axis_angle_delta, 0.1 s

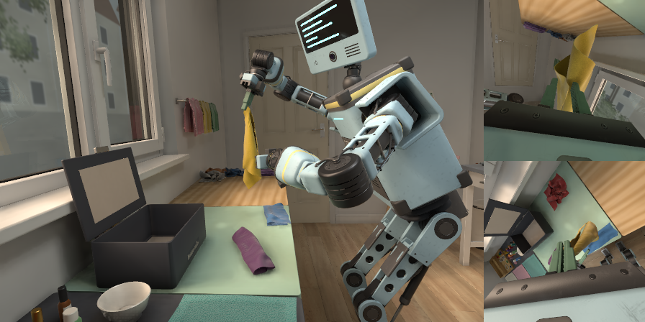R 519 -27 441, 38 19 -91, -40 -85 -34, 2. L 457 21 231, 40 -91 -10, 92 40 0, 27. Base. Camera 396 1146 389, 12 -98 -14, -99 -12 -5

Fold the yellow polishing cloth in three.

right position: 0.0 0.0 0.0; rotation: 0.05 -0.17 0.98 0.1; gripper: 0.0
left position: -0.4 -0.1 0.0; rotation: 0.13 0.15 -0.98 3.6
base: 0.0 0.0 0.0
